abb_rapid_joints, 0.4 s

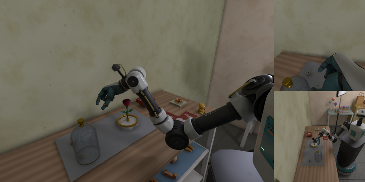R joints 49 3 106 9 -95 55, 641 -203 241, 39 56 -73, 82 -58 -1, 26, tips 15 18 125, 15 75 125, 6 43 74, -10 40 66, -21 39 60. Torso joints 269. Base. Camera 321 293 540, 25 -89 -38, -97 -26 -3
MoveAbsJ [48.8,3.2,105.9,8.9,-95.3,54.7], vmax, fine, tool0;
g_MoveTo 26.3;
Set_thumb [14.9,18.0,124.7];
Set_index [15.5,75.3,124.9];
Set_middle [6.1,43.3,74.1];
Set_ring [-9.7,40.4,65.8];
Set_little [-21.2,39.5,59.6];
Set_torso [268.6];
Set_base [0.0,0.0,0.0];

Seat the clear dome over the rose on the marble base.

MoveAbsJ [49.3,-2.6,102.7,10.1,-88.6,53.9], vmax, fine, tool0;
g_MoveTo 26.0;
Set_thumb [15.4,18.3,123.9];
Set_index [15.4,75.4,124.9];
Set_middle [6.1,43.3,74.2];
Set_ring [-9.9,40.4,65.0];
Set_little [-21.0,39.5,59.6];
